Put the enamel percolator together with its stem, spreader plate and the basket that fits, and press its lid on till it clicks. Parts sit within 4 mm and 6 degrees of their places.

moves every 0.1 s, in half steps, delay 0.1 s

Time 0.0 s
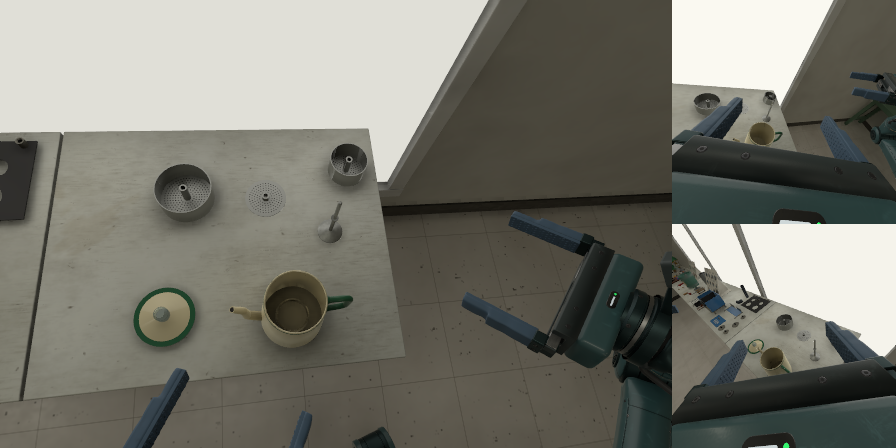C567 R559600284425537554559501581110e642642257 L494600248533531589594485471110e435643180

hold
B504499498
B516498494
B531496489
B545493484
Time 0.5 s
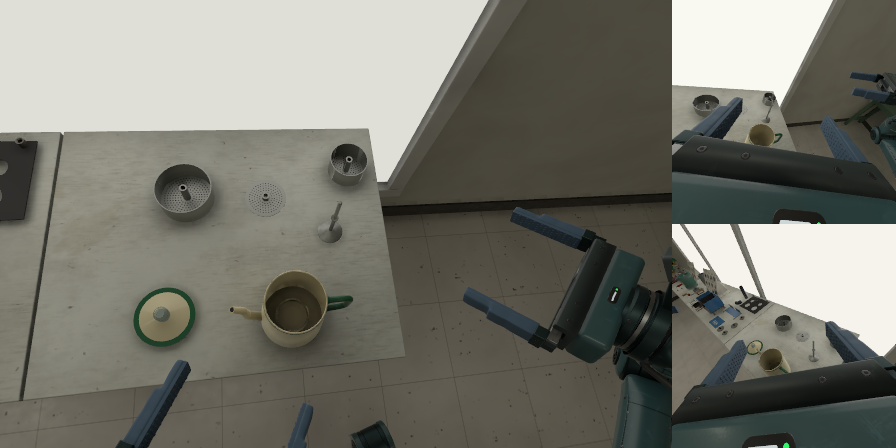C567 R559600287425537555560501580110e642642259 L494599251533531589594485470110e435643182

B555491481
B560490479
B558491479
B553492480
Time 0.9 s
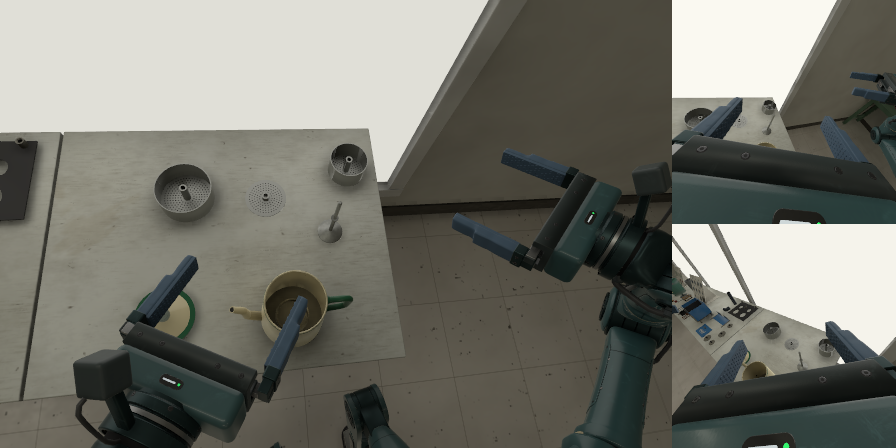C567 R559600309429537559564501577110e641642275 L492600277538531587592485465110e430643209

B542494484
B528496490
B513498495
hold
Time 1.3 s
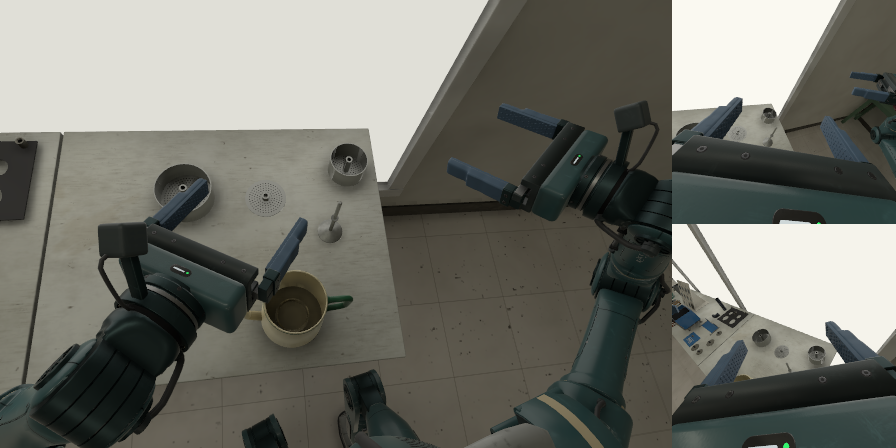C567 R560601325431538562567501574110e641642288 L492600296542531585591485461110e427643233

hold
hold
hold
hold
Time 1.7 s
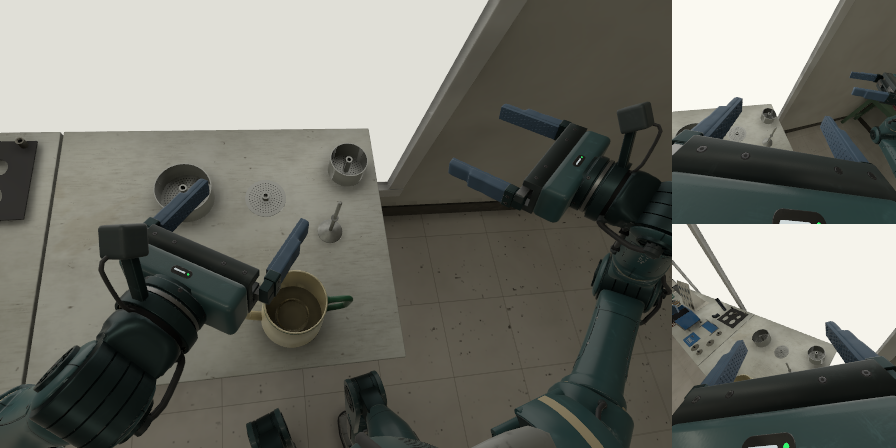C567 R561600324431537562567501574110e641642289 L492600295542531585591485461110e427643233

hold
R492524503498500498483 L486518499496496502500
R483552507494502494460 L468538500492490503500
R471582510491504491460 L446562498486486505500
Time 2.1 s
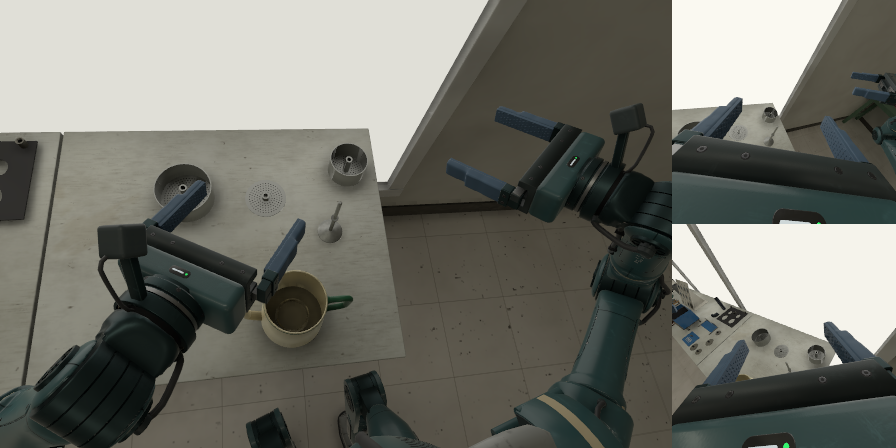C567 R560603325432539562567501574102e641642288 L491602295540533585592485463110e426643233

R465598510489504489460 L432576497483482507500
R463610511489504487460 L426586495481480509500
R463614513487504487461 L424588495479478511500
R463612511487504489500 L424586493479478509500
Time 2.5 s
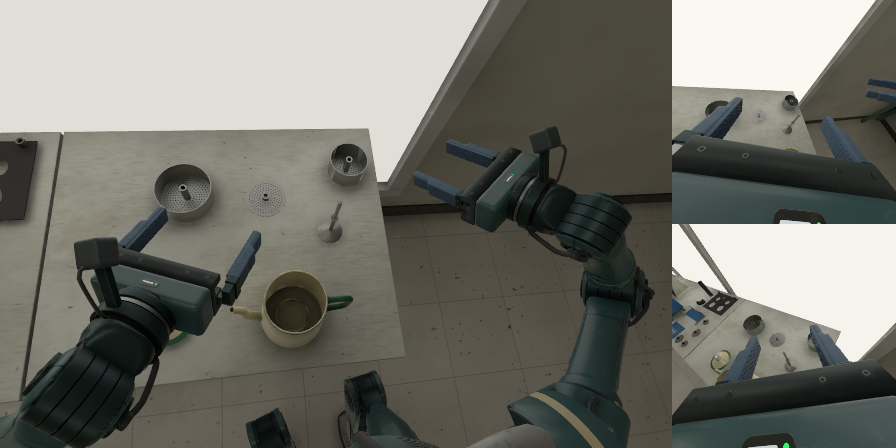C567 R553624327437549561570501572066e641649287 L477618294527545585596486477110e421649222

R465614512487504489500 L420586490479478509500
R465610510489504487500 L421584484479478509500
R465610510487504487500 L421582482479478511500
R465610510487504487500 L421580480479478511500
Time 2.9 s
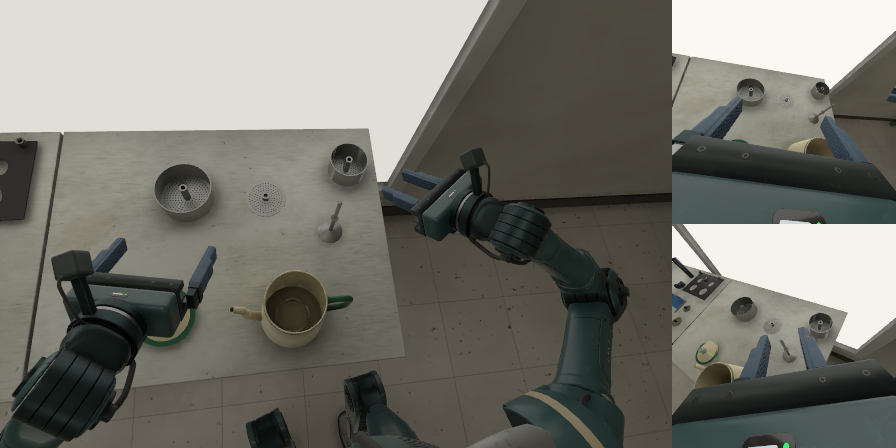C567 R545648330444560557572501570040e637657287 L461635292511558581599490494110e416653209

R465612510487504487500 L421582478477478508500
R467606508489504487500 L429576477479478509500
R469598508489504489500 L437570477483480507500
R478574504491504491500 L453552483488486505500
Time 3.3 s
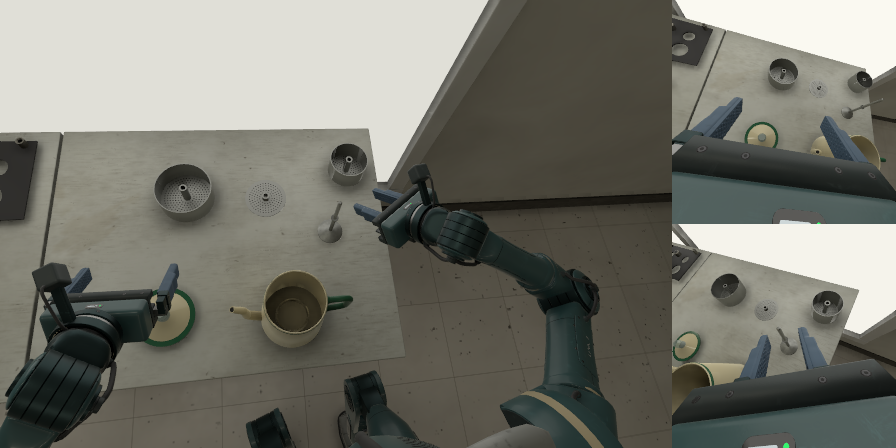C567 R538671331451570553574500568040e631665287 L445652287495570571599497510110e414654196

R484552503494502494500 L467536488492490503500
R494526502 L484518495
L496506498498498502500
hold
